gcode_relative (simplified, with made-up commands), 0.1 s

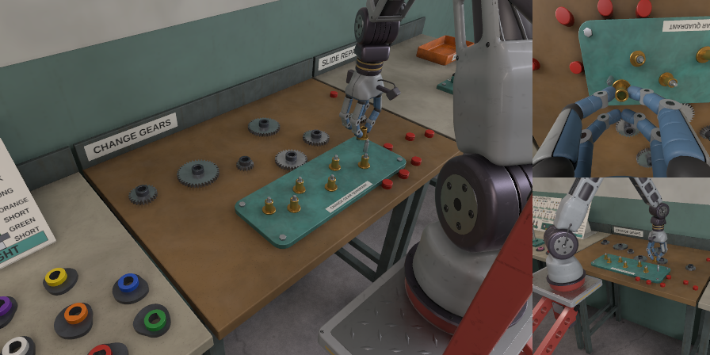R 678 -255 88, 1 1 -100, -1 100 1, 13, tips 18 -13 147, 18 16 147, -18 7 144, -18 -7 144. Base. Camera 169 477 608, 60 -50 -62, -64 -76 0

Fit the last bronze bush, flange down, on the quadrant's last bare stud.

G91 G1 X-1.3 Y-4.0 Z-2.0 A0.0 B0.0 C0.0 S0.0
